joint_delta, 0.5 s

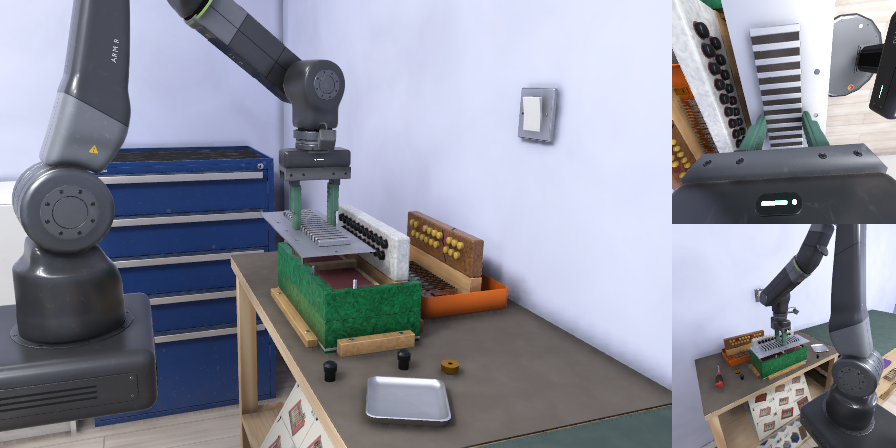R joints -15 21 104 0 55 104, 439 32 163, 0 1 -100, -100 0 0, 49. Torso joints 487. Base. Camera 160 -893 387, 32 92 -23, 95 -32 1

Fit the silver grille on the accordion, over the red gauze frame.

R527545492495463476490 B500500500
